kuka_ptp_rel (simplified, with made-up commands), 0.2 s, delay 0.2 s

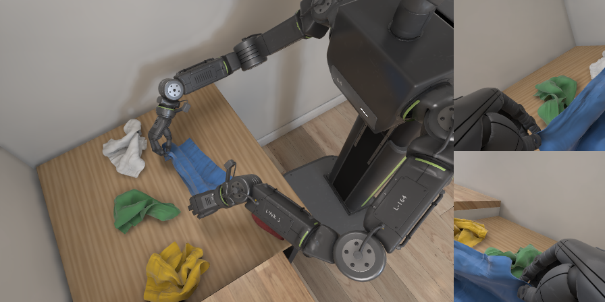R joints 36 30 -25 72 75 -54 -11, 632 -186 937, 1 51 -86, 93 31 20, 0, tips 14 38 102, 19 49 106, 5 48 105, -11 43 103, -24 44 92. L joints 68 31 -91 95 22 -50 91, 594 21 938, 17 -31 -93, -98 3 -19, 0, tips 14 -38 102, 18 -49 106, 3 -45 104, -11 -42 102, -23 -44 92. Torso joints 792. Base. Camera 567 368 1802, -11 -48 -87, -92 38 -9

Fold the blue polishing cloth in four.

R: PTP_REL {A1 3.79, A2 -1.98, A3 0.61, A4 -8.34, A5 3.08, A6 -2.51, A7 -9.41}
L: PTP_REL {A1 -1.17, A2 -2.28, A3 0.41, A4 -0.55, A5 -3.68, A6 -3.73, A7 3.08}
